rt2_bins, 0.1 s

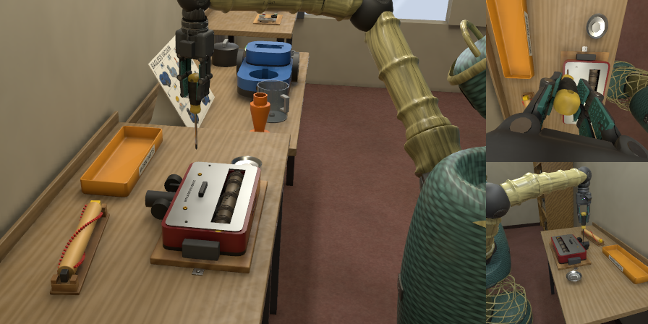R 697 -335 246, 2 -1 -100, -96 29 -2, 31. Camera 432 1051 744, 9 -89 -44, -99 -11 2

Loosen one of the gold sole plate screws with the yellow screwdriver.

0 125 142 123 128 129 118 207
